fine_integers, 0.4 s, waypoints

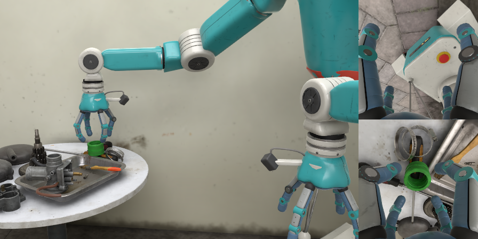R 373 -697 85, 0 0 -100, 100 1 0, 66, tips 0 -40 123, 39 0 123, 0 39 123, -39 0 123. L 287 -40 67, -1 0 -100, 0 -100 0, 126, tips 0 73 123, 73 0 123, 0 -73 123, -73 0 123. Camera 831 261 396, -60 -76 -25, -78 62 0
37305,-69681,8503,22099,22267,-1,6605,0,-4011,12309,3933,0,12319,0,3934,12318,-3933,0,12319,28738,-4016,6747,31404,18,-91,12610,0,7273,12311,7281,0,12307,0,-7280,12308,-7280,0,12308

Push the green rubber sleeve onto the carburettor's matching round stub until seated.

37564,-70129,5251,22067,22239,-35,5694,0,-3601,12298,3261,0,12196,0,3263,12195,-3262,0,12196,28726,-4014,6720,31405,16,-97,12610,0,7273,12311,7282,0,12307,0,-7280,12308,-7280,0,12308
